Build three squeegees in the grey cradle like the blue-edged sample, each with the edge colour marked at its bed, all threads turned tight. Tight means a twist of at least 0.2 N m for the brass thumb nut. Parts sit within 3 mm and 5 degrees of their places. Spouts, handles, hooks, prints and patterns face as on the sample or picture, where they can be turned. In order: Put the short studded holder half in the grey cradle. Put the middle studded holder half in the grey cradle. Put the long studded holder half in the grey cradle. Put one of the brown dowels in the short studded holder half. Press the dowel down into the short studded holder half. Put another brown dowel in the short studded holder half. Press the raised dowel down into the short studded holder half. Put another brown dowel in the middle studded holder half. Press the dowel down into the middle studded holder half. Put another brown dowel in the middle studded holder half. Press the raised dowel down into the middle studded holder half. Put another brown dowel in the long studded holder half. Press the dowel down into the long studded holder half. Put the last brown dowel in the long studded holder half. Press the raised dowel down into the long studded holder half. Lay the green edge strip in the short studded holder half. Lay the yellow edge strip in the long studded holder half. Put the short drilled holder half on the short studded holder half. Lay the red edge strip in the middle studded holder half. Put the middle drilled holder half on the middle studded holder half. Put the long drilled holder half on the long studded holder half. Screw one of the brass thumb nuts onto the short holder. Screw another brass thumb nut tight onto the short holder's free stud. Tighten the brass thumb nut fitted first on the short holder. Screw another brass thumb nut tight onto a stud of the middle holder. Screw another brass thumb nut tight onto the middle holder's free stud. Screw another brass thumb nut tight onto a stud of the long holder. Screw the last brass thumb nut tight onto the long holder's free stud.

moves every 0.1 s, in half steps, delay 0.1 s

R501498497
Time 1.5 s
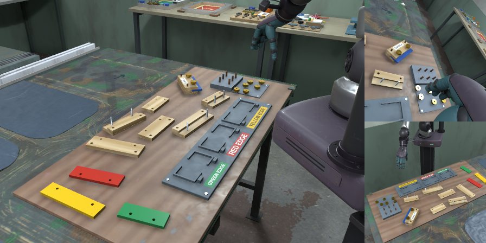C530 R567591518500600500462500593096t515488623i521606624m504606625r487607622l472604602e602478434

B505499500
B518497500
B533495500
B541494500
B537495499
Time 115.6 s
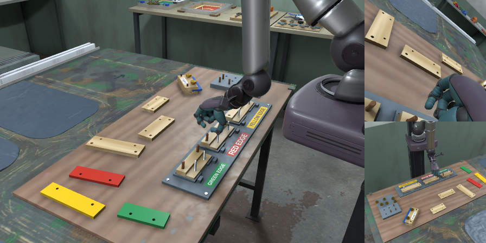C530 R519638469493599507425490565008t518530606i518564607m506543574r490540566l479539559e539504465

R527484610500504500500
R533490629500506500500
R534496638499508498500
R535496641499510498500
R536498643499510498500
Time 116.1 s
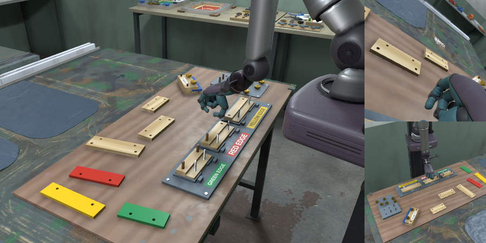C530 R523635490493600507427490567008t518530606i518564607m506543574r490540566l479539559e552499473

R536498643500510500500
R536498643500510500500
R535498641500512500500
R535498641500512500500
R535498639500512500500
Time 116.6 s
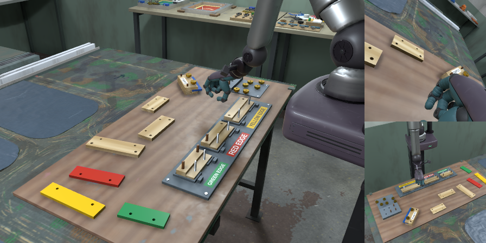C530 R529635519494600507431491572008t518530606i518564607m506543574r490540566l479539559e565500484

R535498641500510500500
R535496641500510500500
R535498641500510500500
R535498641500510500500
R535498639500510500500
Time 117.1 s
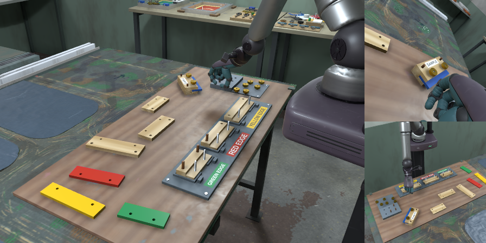C530 R535635547495600506437492577008t518530606i518564607m506543574r490540566l479539559e579506494

R535496639500512500500
R535496639500512500500
R533496640500512500500
R535502639500510500500
R534510638
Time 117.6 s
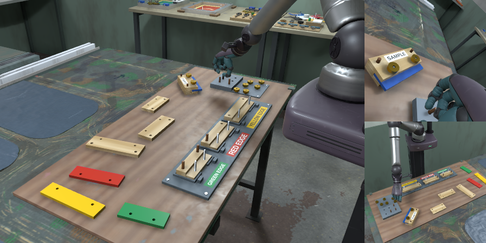C530 R541635575496600505443493582008t518530606i518564607m506543574r490540566l479539559e596519504

R532526619
R526548589502504499500
R518558553
R507556527
R502542510
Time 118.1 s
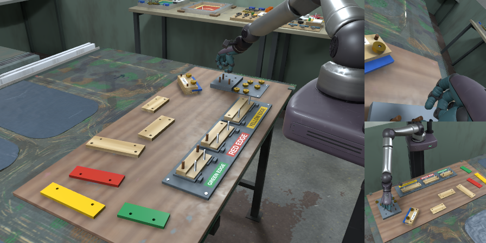C530 R546641598497600505445494584008t518530606i518564607m506543574r490540566l479539559e605542512

hold
hold
hold
hold
hold
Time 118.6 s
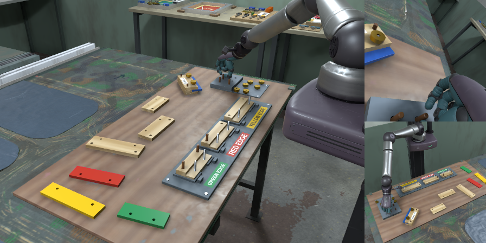C530 R546647599497600506446493584008t518530606i518564607m506543574r490540566l479539559e604547513

hold
R498498496
R498498494
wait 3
Rt500504500i500496500
hold
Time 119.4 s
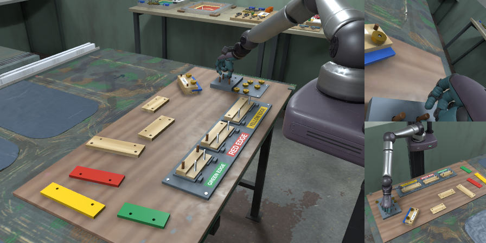C530 R546647599497600506446493584008t518530606i518564607m506543574r490540566l479539559e604547513

Rt500504500i500496500
Ri500495500
Rt500502500
Ri501495500
Rt500497500i501495500
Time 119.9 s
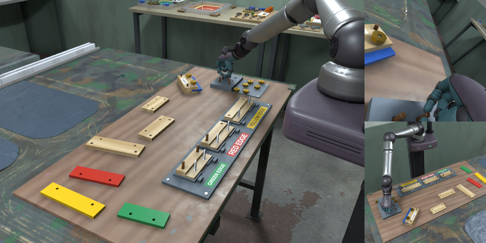C530 R546647599497600506446493584000t518535606i518558608m506543574r490540566l479539559e604547513

Ri500497500
Rt500501499i500499499
Rt500505498i500498498m500500498r500500498l500501498
R501494497t501508497i501495497m501500497r500500497l501500497
R501476497t501505498i501496498l501501497
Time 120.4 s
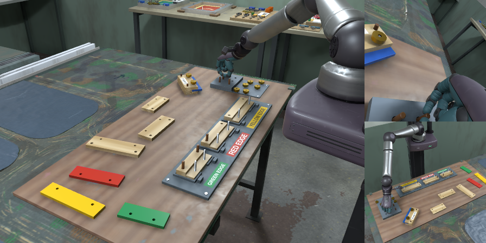C530 R546647599497600506446493584000t517535606i519555607m506543573r490540564l478539558e604547513

R500454496i501495498m500500497r500500497l501501498
R499422487500498500500t500505498m500500497r500500497l500500498
R497402471500496500500m500500497l500500498
R490414435500490500500m500500497r500500497l500500498
R485442398500484500500
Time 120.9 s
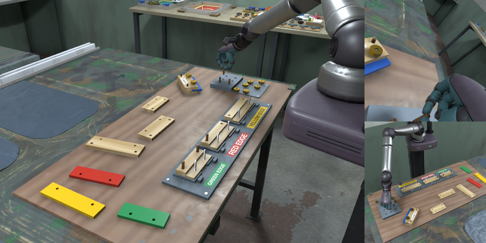C530 R546635597497600506445493583000t517536606i519554608m507543568r491540560l479540555e605539511

R482472369498478501500i501495497m500500497r500501497l500501498
R478488355498472501500
R479496351500470500500t501506498i501494497m500500497r499501498l500501498
R479498351500468500500m500501498r499501499
R479500351500468500500l500501499
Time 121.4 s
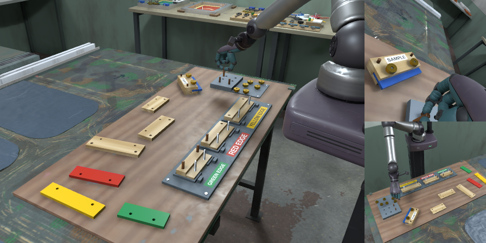C530 R542630571496600506432493573000t517536606i519554608m507543564r490541557l478541552e609521504

R479500351498468501500i501494496m500501499r500502499
R479498351498468501500
R479498351498468501500
R479500351498468501500
R479500351500468500500
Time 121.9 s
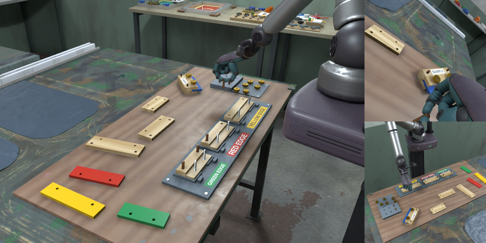C530 R538630542494600504418493556000t518536606i519554608m507545563r490543556l478542551e610511498

R479500351500468500500
R479500351500468500500
R481500352498470501500
R480504354498472501500
R483518366498478501500
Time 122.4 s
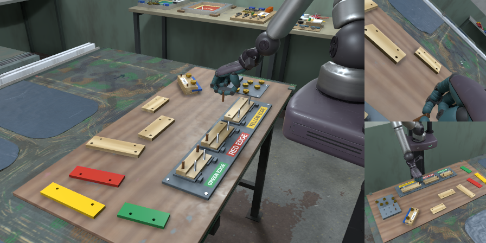C530 R534630512493600503407493537000t518536606i519554608m507545563r490543556l478542551e604503493

R484536383499486498500
R490548420499492498500
R494548455
R500534480
hold
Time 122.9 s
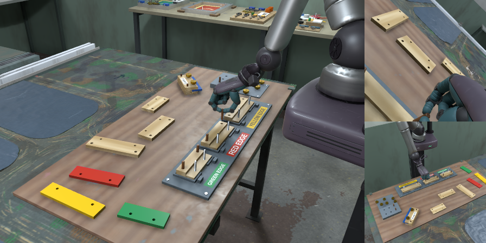C530 R532638494494600502405494529000t518536606i519554608m507545563r490543556l478542551e590504494

hold
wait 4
R500500500
R501500502
hold
hold
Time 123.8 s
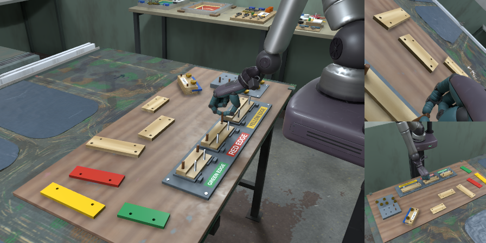C530 R532639494494600502405494529000t518536606i519554608m507545563r490543556l478542551e588506496

hold
hold
R501500497503500501500
R503502497503500503500
R503504497505500502500
R503506497
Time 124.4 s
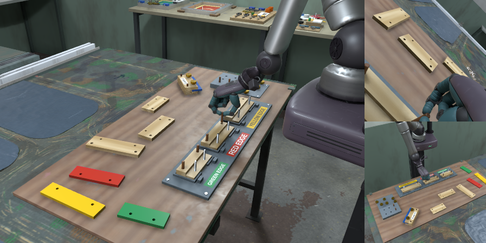C530 R532640494493600503405493529000t518536606i519554608m507545563r490543556l478542551e588506496

R502506499
R500506500
R500506500
R502506499
R502506499
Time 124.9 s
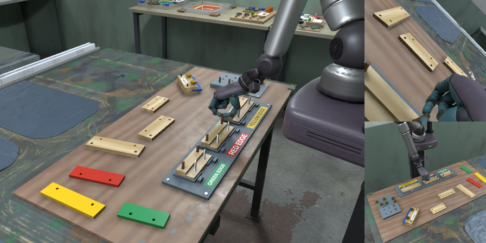C530 R532641494493600504405492529000t518536606i519554608m507545563r490543556l478542551e587507497

Rt500505498i501495497
Ri501494497
hold
Rt501506498
hold
R502498499
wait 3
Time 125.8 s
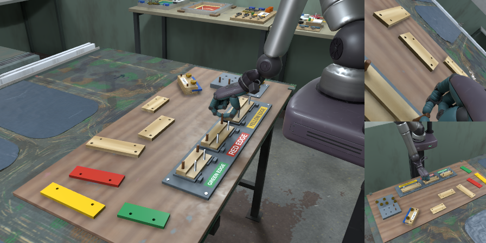C530 R532641494493600504405492529000t518536606i519555608m507545563r490543556l478542551e586508497

Rt500505498
R501500497t500502499i500498499
R501502497t500499500i500501500
Rt500497500i500503500
Rt500495501i499505500
Rt500492501i499509499m500499504r500499504l501498502
Rt500497500i499506500m500498507l500499503
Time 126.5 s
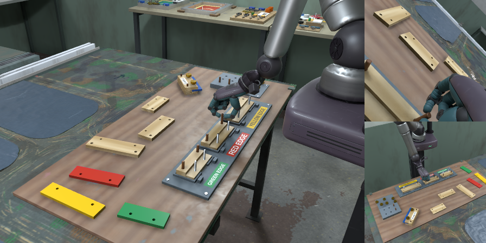C530 R532642494493600504405492529004t517532607i518559608m507545563r490543556l478542551e586508497

Rm500499509r500498507l501498505
Rl500499504
R502498499m500501504r500501503
R502496499m500501503r500500502l500500502
R502482499r500500502
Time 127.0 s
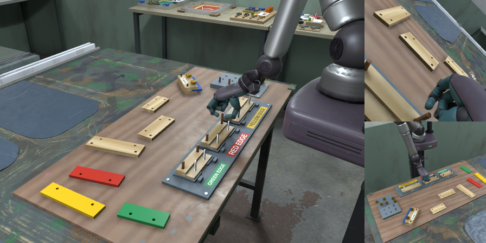C530 R532642494493600504405492529008t517530607i518564608m507543573r490542563l478540557e586508497

R500466500l500500502
R490466502r500499501
R477478507r500499501
R475496508
R483506505l501499501
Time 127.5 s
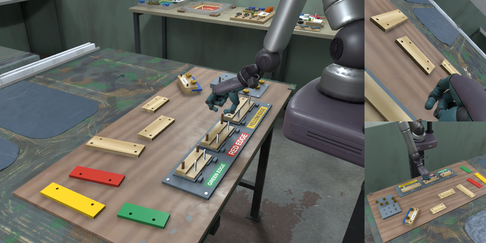C530 R530637495493600504405492529008t517530607i518564608m507544574r490540566l478540559e587504494

R494510502
R500512500
R502512499
R500516500
R500518500
